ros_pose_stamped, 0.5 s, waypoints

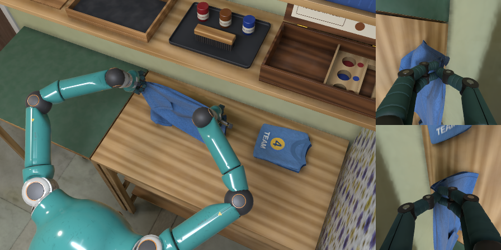R 676 -187 215, 58 0 -82, -82 0 -58, 0, tips 0 -3 141, 12 7 144, -12 5 144. L 685 184 213, 57 1 -82, 82 0 57, 0, tips 0 3 141, 12 -7 144, -12 -6 144. Base. Camera -51 -535 1506, 42 30 -86, 48 -88 -7
right_pose: {position: {x: 0.6764, y: -0.1866, z: 0.2152}, orientation: {x: -0.674, y: 0.673, z: -0.214, w: 0.215}}
right_gripper: {position: 0.0000}
right_thumb: {thumb_x: 0.0000, thumb_y: -0.0034, thumb_z: 0.1410}
right_index: {index_x: 0.0115, index_y: 0.0066, index_z: 0.1441}
right_middle: {middle_x: -0.0115, middle_y: 0.0054, middle_z: 0.1438}
left_pose: {position: {x: 0.6847, y: 0.1837, z: 0.2134}, orientation: {x: 0.676, y: 0.674, z: 0.214, w: 0.208}}
left_gripper: {position: 0.0000}
left_thumb: {thumb_x: 0.0000, thumb_y: 0.0034, thumb_z: 0.1414}
left_index: {index_x: 0.0115, index_y: -0.0067, index_z: 0.1442}
left_middle: {middle_x: -0.0115, middle_y: -0.0056, middle_z: 0.1442}
base: {forward: 0.0000, left: 0.0000, turn_left: 0.000}

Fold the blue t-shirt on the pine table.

right_pose: {position: {x: 0.7055, y: -0.1868, z: 0.1809}, orientation: {x: -0.674, y: 0.673, z: -0.215, w: 0.216}}
right_gripper: {position: 0.0001}
right_thumb: {thumb_x: 0.0000, thumb_y: 0.0228, thumb_z: 0.1214}
right_index: {index_x: 0.0115, index_y: -0.0181, index_z: 0.1298}
right_middle: {middle_x: -0.0115, middle_y: -0.0176, middle_z: 0.1304}
left_pose: {position: {x: 0.7122, y: 0.1834, z: 0.1795}, orientation: {x: 0.677, y: 0.674, z: 0.212, w: 0.206}}
left_gripper: {position: 0.0001}
left_thumb: {thumb_x: 0.0000, thumb_y: -0.0242, thumb_z: 0.1208}
left_index: {index_x: 0.0115, index_y: 0.0175, index_z: 0.1303}
left_middle: {middle_x: -0.0115, middle_y: 0.0192, middle_z: 0.1292}
base: {forward: -0.0003, left: 0.0006, turn_left: 0.001}
